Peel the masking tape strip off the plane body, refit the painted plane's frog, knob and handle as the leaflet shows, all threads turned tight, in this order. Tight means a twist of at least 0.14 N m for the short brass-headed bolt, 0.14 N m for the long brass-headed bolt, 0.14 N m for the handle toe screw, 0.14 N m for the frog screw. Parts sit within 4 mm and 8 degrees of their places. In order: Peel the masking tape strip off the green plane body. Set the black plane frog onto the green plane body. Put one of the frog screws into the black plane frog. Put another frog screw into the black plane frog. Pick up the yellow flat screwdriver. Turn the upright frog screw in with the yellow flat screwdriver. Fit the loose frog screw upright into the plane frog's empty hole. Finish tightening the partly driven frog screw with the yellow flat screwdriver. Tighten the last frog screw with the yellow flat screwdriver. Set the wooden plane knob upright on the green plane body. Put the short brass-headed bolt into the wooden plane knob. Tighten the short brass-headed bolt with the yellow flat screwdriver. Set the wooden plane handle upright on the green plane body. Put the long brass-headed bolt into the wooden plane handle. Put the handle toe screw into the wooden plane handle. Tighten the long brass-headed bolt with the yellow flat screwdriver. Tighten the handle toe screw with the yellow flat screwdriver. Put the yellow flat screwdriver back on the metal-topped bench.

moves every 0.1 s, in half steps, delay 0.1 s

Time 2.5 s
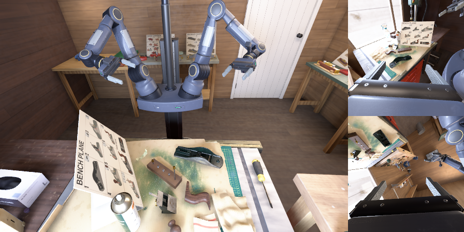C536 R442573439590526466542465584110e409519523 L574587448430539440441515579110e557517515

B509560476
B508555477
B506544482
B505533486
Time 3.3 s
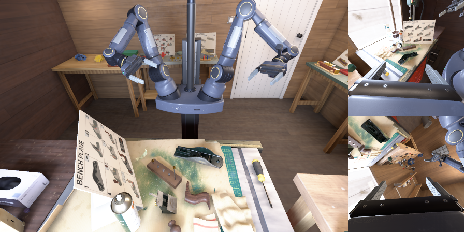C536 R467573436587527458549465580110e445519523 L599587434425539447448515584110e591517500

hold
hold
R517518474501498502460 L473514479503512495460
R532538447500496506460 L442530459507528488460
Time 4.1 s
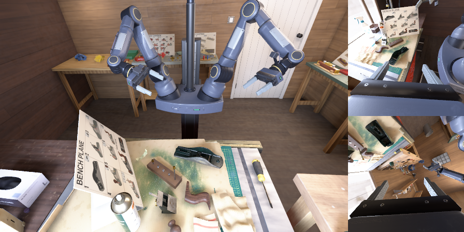C536 R477585421586537464548470582091e439519509 L585595423419555480485514598084e596519491

R550566416502486535460 L450532467498570465460
R550566416500486535460 L455532467494568464463
R549564419500486534470 L459530466490568465500
R550564416498486536500 L458528464486570467500
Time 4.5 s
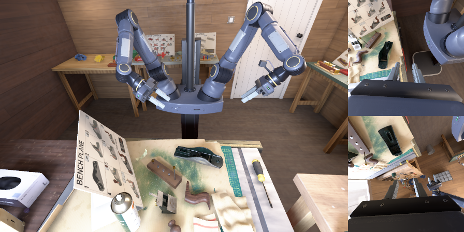C536 R488598404578557473544480587034e438522488 L575603415435574517537512592027e598521475

R548564415496486535500 L460528462483570470500
R548564417495486533500 L461528461479570473500
R552568422497486532500 L460528458476570474500
R554570430496488528500 L459528454472568477500
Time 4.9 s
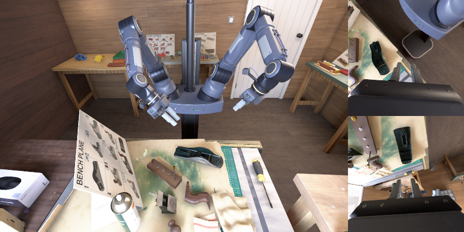C536 R498612386565573480538492592025e445528467 L567609406466588533579508560026e594525460

R556576444495490525500 L454528451469570480500
R555576459495494518500 L454530449466570485500
R549564475 L451534448466570489500
R539550484 L451544446465568494500
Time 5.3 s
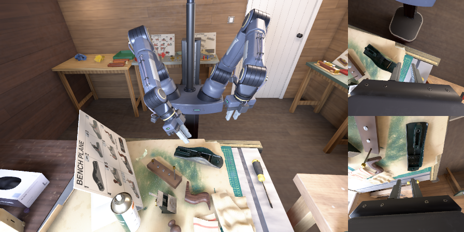C536 R510628376554582482532499595025e459536451 L558615395493597522599504513026e586527452

R523530493 L454564451466564498500
L464580465471554502500
L480582483482534503500
L494572495
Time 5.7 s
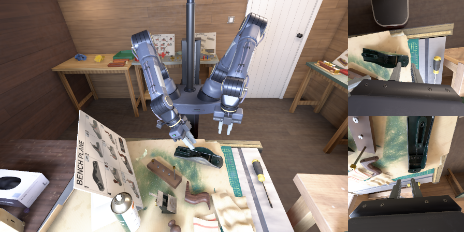C536 R515633374554582481532500595025e462540446 L549629386500600502595500469026e582530445

L501544502
L501516504
hold
hold
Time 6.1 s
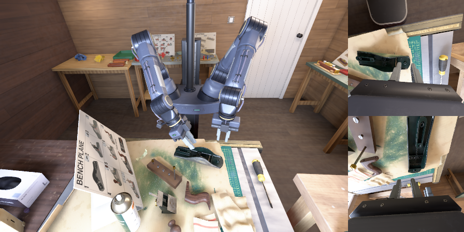C536 R515633374554582481533500595025e462540446 L549637385500600500594500467026e580532441

hold
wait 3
R499498504
hold
hold
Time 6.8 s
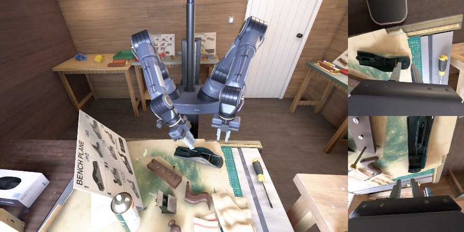C536 R514633374554582481533500595025e462540446 L549637385500600500595501467026e581532441

hold
R511524503 L502526506
R522550504500502500500 L504556507499502498500
R529568506 L506574507
R528566504500504500500 L506574507500502500500
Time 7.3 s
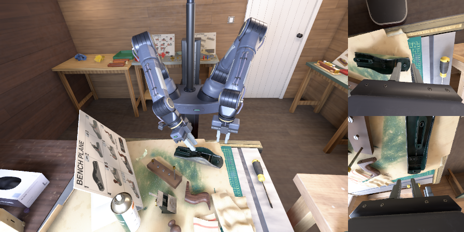C536 R517638375554582481533500594025e463542444 L550642386500600500594500467026e580534439

R525558505 L504570507
R520552504 L504568507500502500500
R511544503 L504550505
R506538500 L501534504498502501500
